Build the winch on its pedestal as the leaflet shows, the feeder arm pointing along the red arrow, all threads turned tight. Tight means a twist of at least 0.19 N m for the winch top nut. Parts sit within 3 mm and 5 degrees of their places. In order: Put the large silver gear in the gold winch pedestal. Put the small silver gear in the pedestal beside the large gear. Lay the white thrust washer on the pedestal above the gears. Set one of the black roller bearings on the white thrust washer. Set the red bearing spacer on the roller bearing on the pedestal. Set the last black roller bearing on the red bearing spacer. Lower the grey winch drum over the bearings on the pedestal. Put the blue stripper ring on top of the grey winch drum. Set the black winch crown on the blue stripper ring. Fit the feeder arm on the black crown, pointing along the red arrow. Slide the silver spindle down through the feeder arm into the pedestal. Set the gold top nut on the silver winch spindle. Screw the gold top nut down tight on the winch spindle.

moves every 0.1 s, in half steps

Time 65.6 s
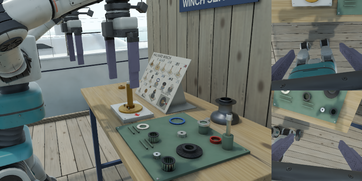C516 R488542399500600500550500413128e435499353 L432539487500600500550500413128e396483552

hold
B505500500
B516500501
B531500503
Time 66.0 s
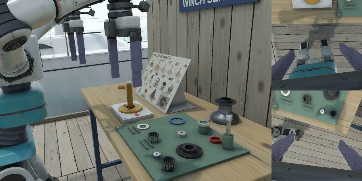C516 R492542401500600500550500413128e437499354 L435538489501600500550500413128e398483553

B545500504
B554500505
B557500505
B554501505
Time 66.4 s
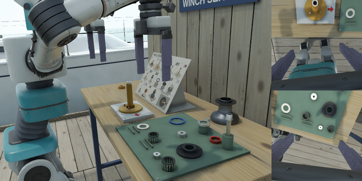C516 R513542415500600500551500414128e457499366 L455539502500600500551500414128e416483565

B547501504
B536500503
B521500502
hold
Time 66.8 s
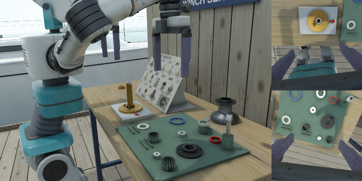C516 R526542424499600500552500415128e473499376 L467539510500600500552500415128e429483574

hold
hold
hold
hold
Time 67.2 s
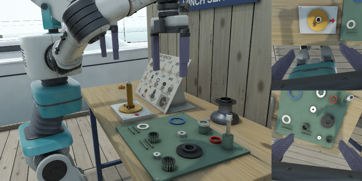C516 R525542423500600500552500414128e472499376 L466539509500600500552500415128e428483574

hold
hold
R485518491500508500460e484510486 L496504517
R468538480500514500460e462512474 L493508538
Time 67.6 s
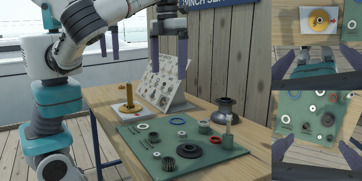C516 R523545422500600500549500413128e471500375 L466539512500600500552500415128e428484575

R455552474500520500460e442510468 L486510561
R447560469500524500500e431504470 L480512577
R451558472500524500460 L478516592
R461546475500520500460 L477518602
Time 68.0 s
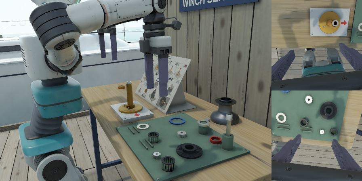C516 R513557416501600501533500406088e457501368 L462542530500600500552499415128e421488589

R474528485499512503465 L477520609
R490510495 L477520609e433532566
L477518609e430530558
L476518608e429532552
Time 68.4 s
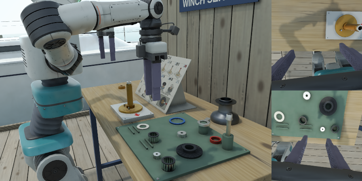C516 R510559415500600500530501405053e452500367 L457546554500600499552499415128e406495604

R500500500 L474518609
L475520610
L477518609
L476518608
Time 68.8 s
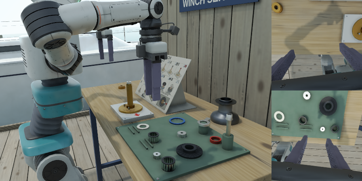C516 R510559415500600500530500405053e453500367 L451551578500600499552499414128e391504613

L476518608
L477520609e442522513
L477518609
L477518609
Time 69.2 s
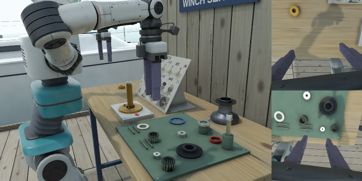C516 R510559415500600500530500405053e453500367 L446555601500600499552499415128e377510617

L476518605
L478518599
L484514579
L490510551
